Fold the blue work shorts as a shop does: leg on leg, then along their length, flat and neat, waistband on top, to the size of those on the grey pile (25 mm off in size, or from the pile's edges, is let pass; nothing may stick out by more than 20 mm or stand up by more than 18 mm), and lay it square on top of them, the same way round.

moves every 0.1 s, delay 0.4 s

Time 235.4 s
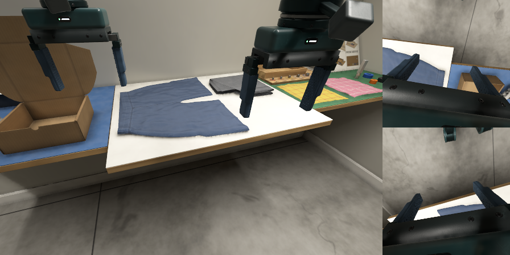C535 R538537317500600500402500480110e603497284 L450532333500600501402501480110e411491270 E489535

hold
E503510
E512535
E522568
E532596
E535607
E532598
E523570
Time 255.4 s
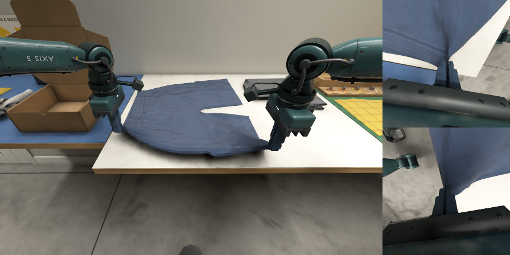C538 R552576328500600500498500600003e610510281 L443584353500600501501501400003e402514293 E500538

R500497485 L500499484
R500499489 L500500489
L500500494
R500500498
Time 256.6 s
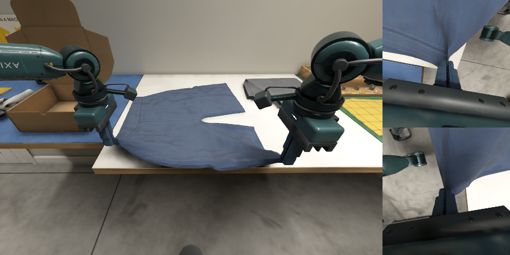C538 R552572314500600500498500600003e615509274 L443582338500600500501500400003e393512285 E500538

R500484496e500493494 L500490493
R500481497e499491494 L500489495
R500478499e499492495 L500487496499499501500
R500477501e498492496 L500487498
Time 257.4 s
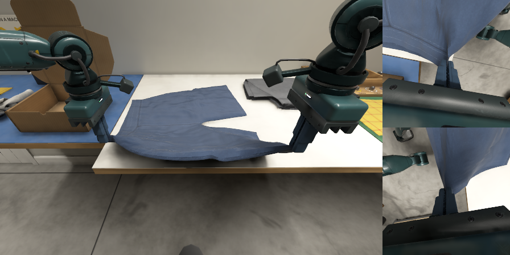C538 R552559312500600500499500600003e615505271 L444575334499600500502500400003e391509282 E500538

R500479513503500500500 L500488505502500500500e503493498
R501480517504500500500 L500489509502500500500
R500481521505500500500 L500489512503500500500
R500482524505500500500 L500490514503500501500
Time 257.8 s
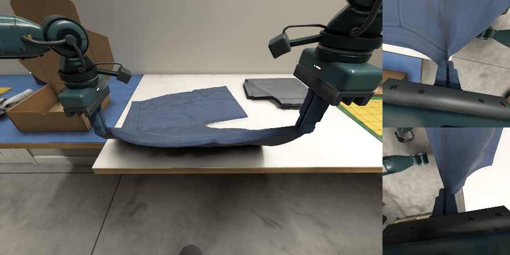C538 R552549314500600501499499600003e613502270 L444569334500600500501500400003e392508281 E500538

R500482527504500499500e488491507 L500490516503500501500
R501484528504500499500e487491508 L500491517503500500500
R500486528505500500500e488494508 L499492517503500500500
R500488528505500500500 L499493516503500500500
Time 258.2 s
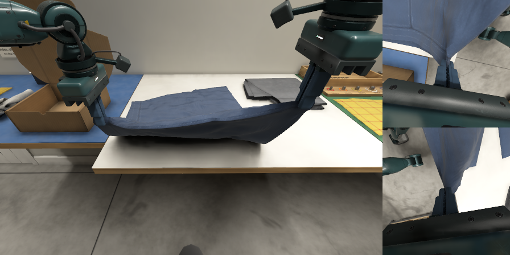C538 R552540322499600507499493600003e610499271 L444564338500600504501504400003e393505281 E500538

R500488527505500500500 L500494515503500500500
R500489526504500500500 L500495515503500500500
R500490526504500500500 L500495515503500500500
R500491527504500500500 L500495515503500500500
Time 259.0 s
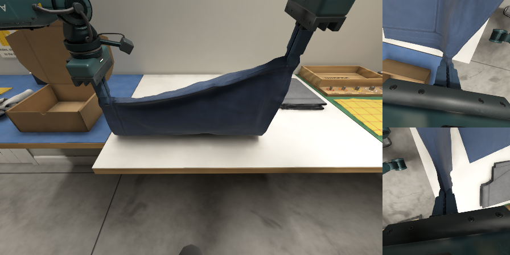C538 R552529345499598518499482598003e599495279 L443558352500599512501512401003e399504285 E500538

R500497516502500500500 L500499508502500500500
R500498512502500500500 L500499506
R500498508e495497501 L499499505
R501499504
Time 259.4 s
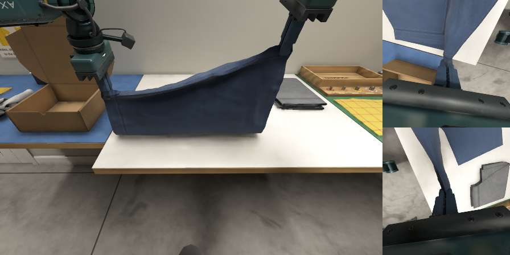C538 R552526356499597524499476597003e594495284 L443556358500599516501516401003e401504287 E500538

hold
R500500500501500500500
hold
hold
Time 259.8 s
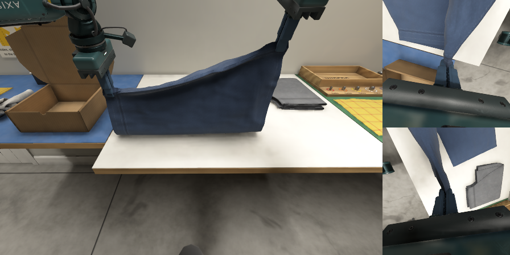C538 R552525360499597525499475597003e591495286 L443556361500599517501517401003e402505289 E500538

hold
hold
hold
hold
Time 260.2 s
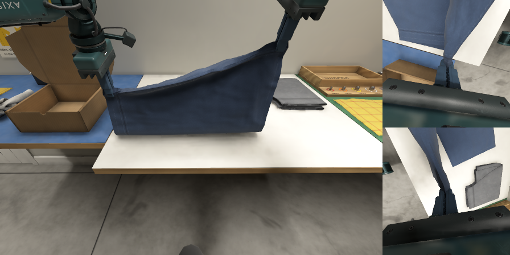C538 R552525361499596526499474596003e591495286 L443556360500599517501517401003e403505289 E500538

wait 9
L500500499
R500500499 L500500498 B501500500
R500499497 L500500498 B503500500
R500499496 L500500497 B504500500
R500500495 L500500495 B505500500
R500500494 L500499494 B506500500
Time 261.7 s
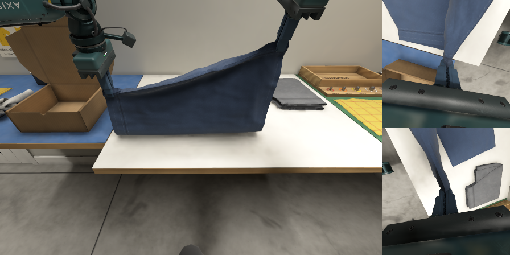C538 R552525361499596526499474596003e591495286 L443556360500599517501517401003e402505289 E500538

R500500493 L500499494 B507500500
R500500492 L500500493 B508500500
R501499491 L500500491 B509500500
R501499490 L500500490e496495493 B509500500
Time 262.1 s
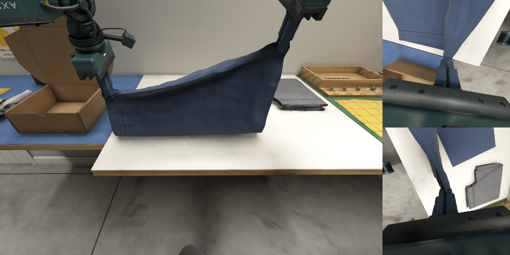C538 R552525359499596526499474596003e592495285 L443556358500599517501517402003e401505287 E500538

R500500489 L500500489 B510500500
R500500488 L500499488 B512500500
R500500488 L500500488 B513500500
R500500488 L500500488 B513500501
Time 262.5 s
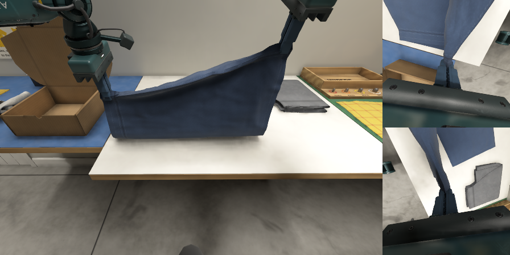C538 R552525355499596526499474596003e595494282 L443556355500598517501517402003e399504285 E500538

R501499486 L500499486 B514500501
R501499485 L500500486 B514500500
R500500485 L501500486 B515500500
R500499484 L501500485 B515500500
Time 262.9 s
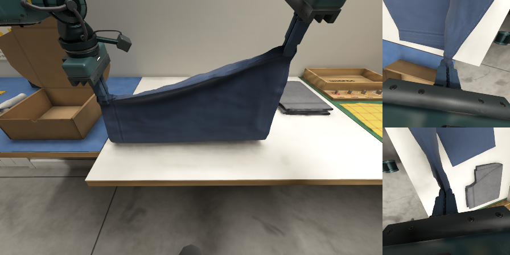C538 R552525350499596526499474596003e598494279 L443556350500599517501517401003e397503282 E500538

R500499484 L500500484 B516500500
R501500484 L500500484 B517500500
R501500483e506497490 L500499484 B517500500
R501500483 L500500483 B517500500
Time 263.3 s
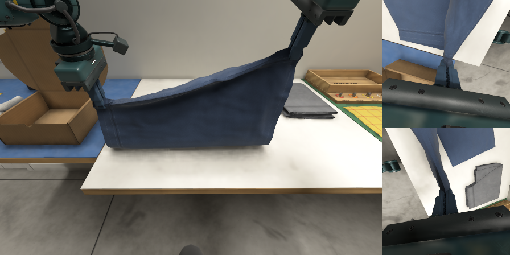C538 R552525343499596527499473596003e601494276 L444556344500598517501517402003e394503279 E500538

R500499483500501500500 L500500482 B517500500
R500500483 L500500484 B517500500
R500500483 L500500484 B517500500
R500499483 L500500483500501500500e495498490 B517500501
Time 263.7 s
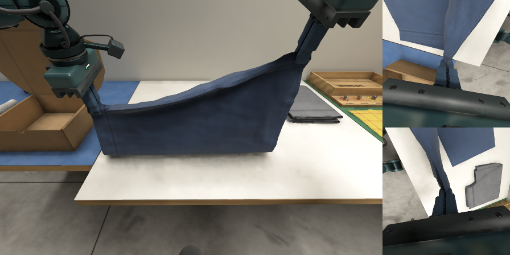C538 R553525336499596526499474596003e605494272 L444556337500598517501517402003e390503275 E500538

R500499484 L500500484 B517500501
R501499483 L500500484 B516500500
R501500484 L500499484 B516500500
R500500484 L501499484 B516500500
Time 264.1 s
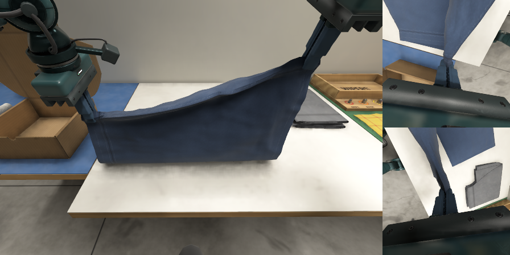C538 R553525329500596527500473596003e608494268 L444556329500598517501517402003e387503271 E500538

R500499485 L500500485 B516500500
R500499485e504499491 L500500486 B515500500
R500500485e504499491 L500500486 B514500500
R500500487e504500493 L500500486 B513500500
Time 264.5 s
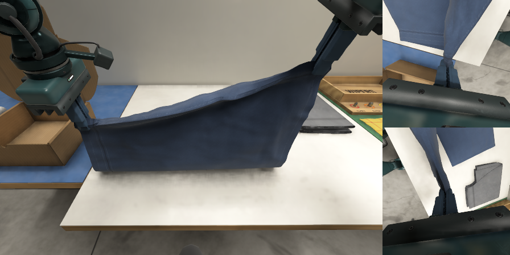C538 R553525322500596527500473596003e611495265 L444556322500598518501518402003e385503267 E500538

R501500487 L500500487 B513500500
R501499488 L500500488 B512500500
R500499489 L500500489 B511500500
R500500489 L500499490 B511500501
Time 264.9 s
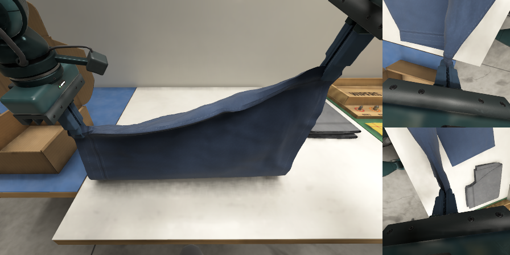C538 R553525315500596527500473596003e613495261 L444556316500598518500518402003e383504264 E500538

R500500490 L500499491 B510500501
R500500492 L500500492 B509500500
R500499492 L500500492 B507500500
R500499493 L500500494 B506500500
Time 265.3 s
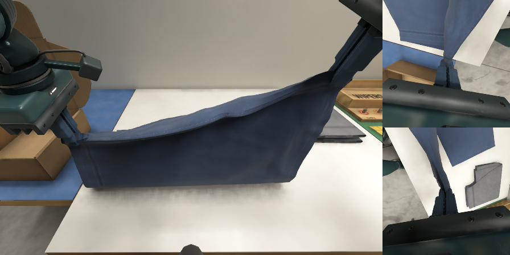C538 R553525310500596527500473596003e614495259 L444556311500598517501517402003e381505262 E500538

R500500495 L500500495 B505500500
R500500496 L500500496 B505500500
R501500497 L500500497 B504500500
R501500498 L500500498
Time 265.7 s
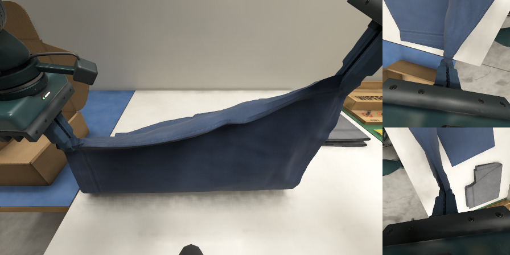C538 R553525306500596526500474596003e615496258 L444556307500598517500517402003e380505260 E500538

hold
R500499499 L500499499
hold
hold
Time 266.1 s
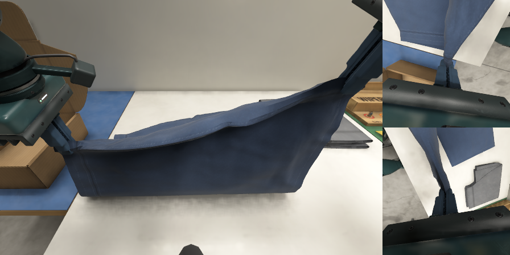C538 R553525305500596526500474596003e616496257 L444556306500598517500517402003e379506260 E500538

R500500500
hold
R500500503 L500500501
R500500507 L500500504
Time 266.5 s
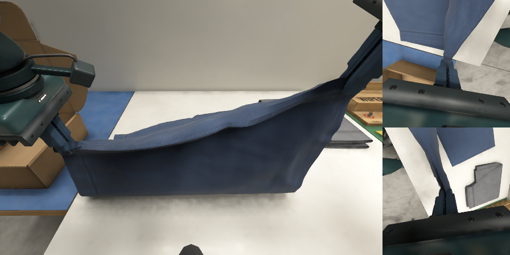C538 R553525305500596526500474596003e616496257 L444556305500598517500517402003e379506260 E500538

R500500512 L500500507
R500500516 L500500509499500500500
R499501520500500500500 L499501512
R499502524 L499501514499500500500
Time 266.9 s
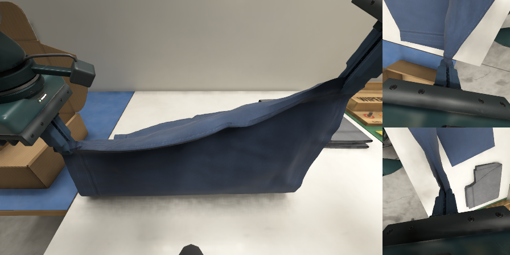C538 R553525306500596526500474596003e616496258 L444556306500598517500517402003e379506260 E500538

R499502529499500500500 L499501516
R500503531e488496515 L500501518499500500500
R500504533e488496515 L500501520
R500504533500499500500e487498517 L499501520499500500500
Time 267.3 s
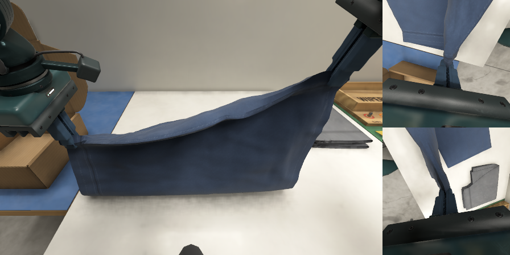C538 R553526313500597526500474597003e614496261 L444556310500599516501516401003e380505262 E500538

R499507534 L499502520498500500500
R499511534499500500500 L500505519
R500514534 L500507520498500500500
R500517533499500499500 L499509520498500500500
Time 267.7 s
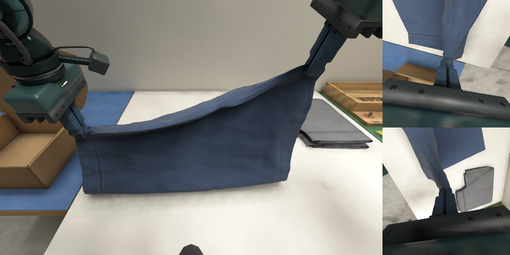C538 R552527327500597524500476597003e609495268 L444557318500599514501514401003e383505266 E500538

R499520532 L500511519498500500500e510500513
R499522531500500500500 L500512518498500500500e510500512
R500522530500500500500 L499512517498500500500
R500523528499500500500 L499512517498500500500
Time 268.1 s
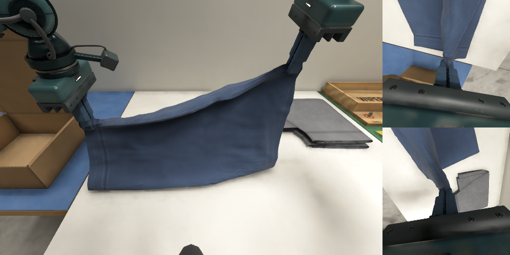C538 R552532342500597522499478597003e604496276 L444559327500599511501511401003e386505272 E500538

R499524527499500500500e486508517 L499513516498500500500
R500525526499500500500 L500514515498500500500
R500526525 L500514514498500500500
R500528524499500500500 L500515513498500500500
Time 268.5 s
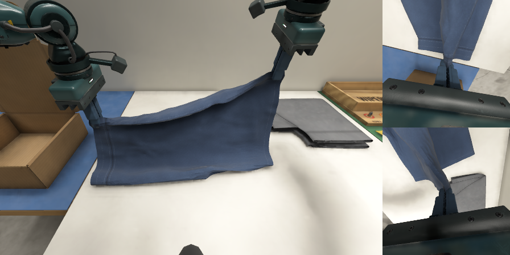C538 R552541355500598521499479598003e598500285 L443564335500600507501507400003e390505277 E500538

R500529523 L499516512497500500500
R499529521 L499516511
R499530519499500500500 L500516510498500500500
R500529517 L500515509
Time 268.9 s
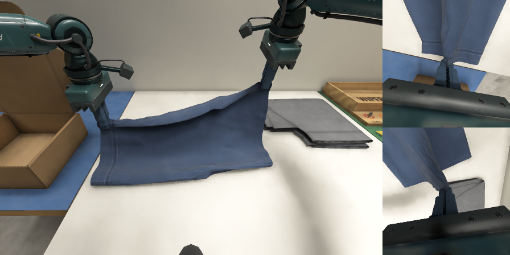C538 R551553367500598519499481598003e592505292 L443570341500600504501504400003e394508283 E500538

R500528514499500500500 L499515508
R499526512499500500500 L499513506
R499523510499500500500 L499511505
R499519507499500499500 L500509504
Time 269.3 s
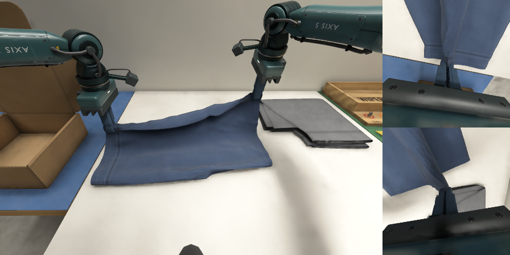C538 R551566376500599517499483599003e587512299 L443577346500600500501500400003e397511288 E500538

R500514505 L500508503
R500511503499500500500 L500506502
R500507502
L500501500
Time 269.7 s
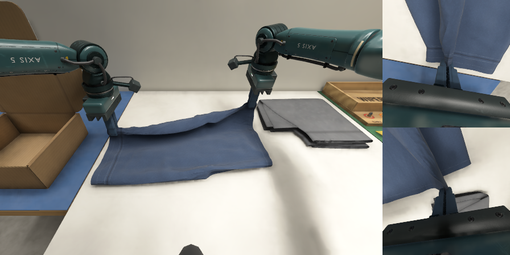C538 R551577381500599515499485599003e582520304 L443583349500600500501500400003e398514290 E500538

hold
hold
hold
hold
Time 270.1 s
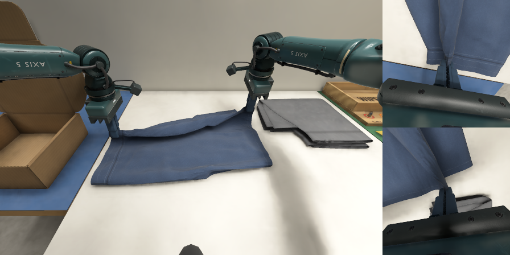C538 R551581382500599514499486599003e580523305 L443585350500600500501500400003e398515291 E500538

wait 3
R500502503 L499501502
R499505507 L499503504501500500500
R498508510499500500500 L499505506503500500500
R498509511 L499506508504500501500e501499500
R499510510 L499507508504500500500e501499500
R499511510500500499500 L499507507504500500500
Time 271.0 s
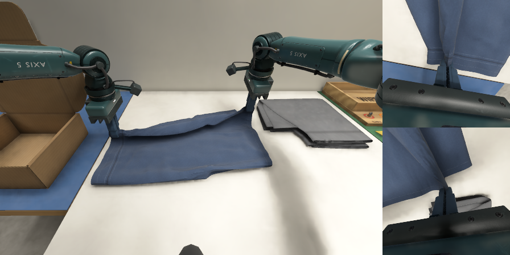C538 R551581383500599514499486599003e579523306 L443585350500600501501501400003e399516291 E500538

R498510509 L499507505504500500500
R498510508 L499506505504500500500
R499509506500500500500 L500505504503500500500
R499507504 L500504503502500500500
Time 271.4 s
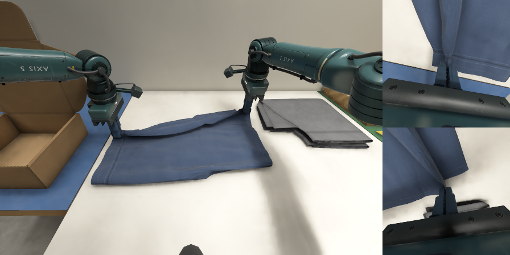C538 R550585387500599513499487599003e573528308 L442588353500600506501506400003e399516292 E500538

R500504502 L500502501
hold
hold
hold
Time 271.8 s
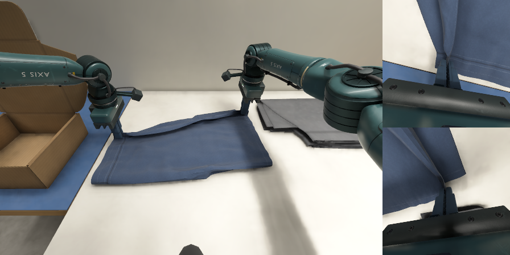C538 R549590390500599512499488599003e566533310 L442590355500599511501511401003e399517292 E500538

R500498502501500500510 L500498502501500500510
R500496504502500500523 L500497503502500500523
R500496505503500500500 L500496504502500500500
R499497505504500500528 L500497505503500500525
R500498506505500500500 L500498507504500500500
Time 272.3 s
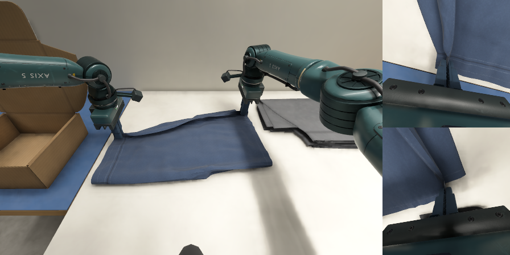C538 R549590391500599513499487599003e564534310 L442590356500599512501512401003e398517292 E500538

R500498507504500500520 L500498507504500500517
R500497506503500500500 L500497506503500500500
R499495504503500500500 L500495504502500500500
R500490502 L500490502
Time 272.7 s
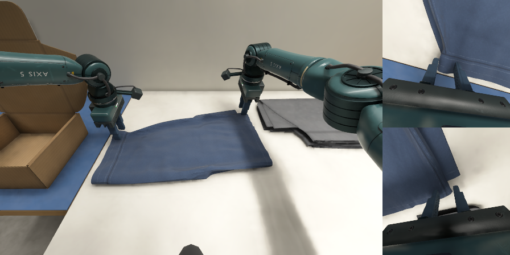C538 R549589393500598518499482598035e565533310 L442589358500599516501516401038e398516292 E500538

R500485499 L501485499
R497480494499500500500 L502480494
R497478489498500500500 L503478490499500500500
R495477485497500500500 L503478486498500500500
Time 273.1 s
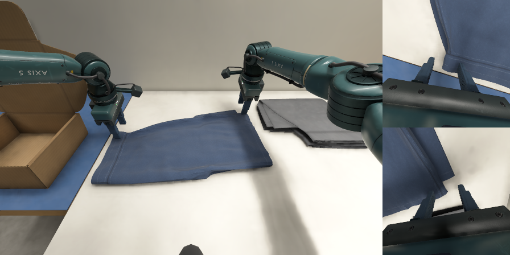C538 R549587395500597523499477597051e567532310 L442587360500598520501520402050e398516291 E500538

R495480483496500500500 L502481485497500500500
R496488488 L501489490
L501497497
R500500500499500500500
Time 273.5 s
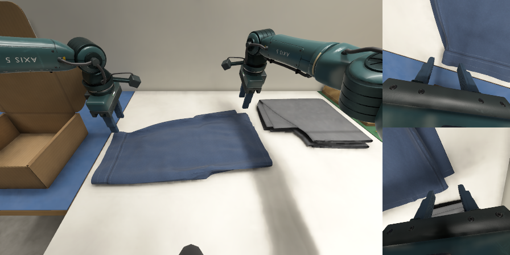C538 R548578392500598521499479598051e569527309 L443579357500598519501519402050e397513289 E500538

hold
R499500500
hold
L501500500 B500501500
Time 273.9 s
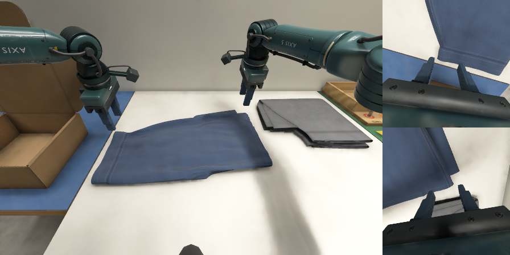C538 R547574388500598518499482598051e572522307 L443575353500599517501517401050e396511287 E500538

L503500500 B500502500
L504500500 B500504500
L505500500 B500505500
L506500501 B499506500
L508500501 B499508500
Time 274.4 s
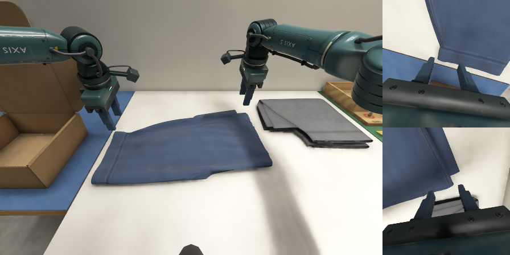C538 R547574388500598517499483598051e571523307 L444575353500599517501517401050e396511287 E500538

L510500500e508495504 B499510500
L511501501 B500511500
L512500501 B500511500
L513500501 B499512501
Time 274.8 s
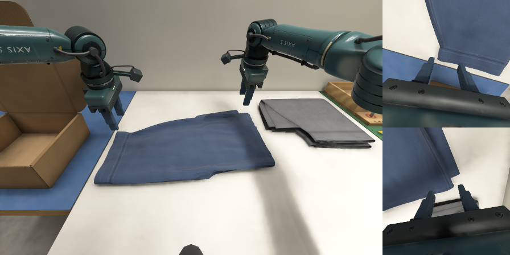C538 R547574388500598517499483598051e571523307 L446575354500599517501517401050e398510288 E500538

L514500501 B499514501
L515500500 B499515500
L515500501 B499515500
L516500501 B499515500
